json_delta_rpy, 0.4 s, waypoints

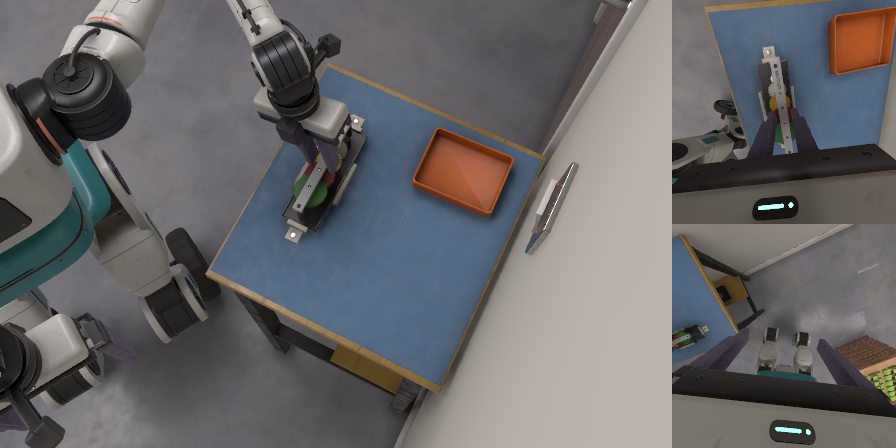R 367 62 1100, 0 0 -100, 0 -100 0, 128. L 196 494 885, 16 9 -98, 85 50 18, 28. Base. Camera 616 292 1950, -28 14 -95, 53 85 -3

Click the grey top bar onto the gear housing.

{"right": {"position": {"x": 0.0, "y": -0.1, "z": -0.2}}, "left": {"position": {"x": -9.5, "y": 5.2, "z": 48.3}}, "base": {"forward": 0.1, "left": 0.0, "turn_left": 0.0}}
